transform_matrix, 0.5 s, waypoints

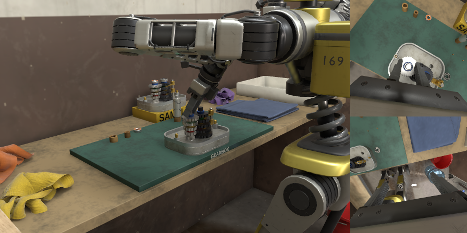R 280 -270 1139, 0 0 -100, 0 -100 0, 110. L 351 114 942, 48 15 -87, 29 -96 0, 32. Base. Camera -356 856 1228, 69 -66 -28, -70 -72 -3
right matrix: 1.000 -0.001 0.000 0.280 -0.001 -1.000 0.001 -0.270 0.000 -0.001 -1.000 1.139; gripper: 0.110
left matrix: 0.828 0.293 0.479 0.351 0.253 -0.956 0.149 0.114 0.501 -0.002 -0.865 0.942; gripper: 0.032
base: 0.000 0.000 0.000

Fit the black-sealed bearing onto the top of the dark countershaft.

right matrix: 1.000 -0.001 0.000 0.280 -0.001 -1.000 0.001 -0.269 0.000 -0.001 -1.000 1.138
left matrix: 0.828 0.287 0.482 0.352 0.250 -0.958 0.141 0.111 0.503 0.004 -0.865 0.969
base: -0.001 0.000 0.000
